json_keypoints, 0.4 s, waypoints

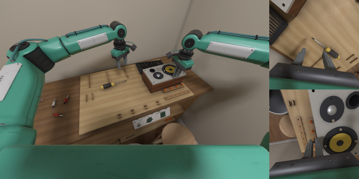R 567 -266 155, 0 -1 -100, 94 35 0, 8. L 650 82 168, 0 0 -100, -78 63 0, 52. Base. Head 0 50. Camera 132 -2 538, 63 0 -77, 0 -100 0
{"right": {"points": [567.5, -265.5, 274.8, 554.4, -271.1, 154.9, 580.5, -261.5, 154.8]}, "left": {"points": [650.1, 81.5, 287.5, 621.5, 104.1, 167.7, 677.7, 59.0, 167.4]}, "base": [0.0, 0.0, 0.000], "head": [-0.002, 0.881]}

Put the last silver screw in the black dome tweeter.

{"right": {"points": [588.8, -165.7, 281.0, 579.0, -168.9, 161.0, 597.7, -161.8, 161.0]}, "left": {"points": [650.3, 82.2, 287.2, 621.8, 104.7, 167.3, 677.9, 59.6, 167.1]}, "base": [0.1, 0.1, 0.000]}
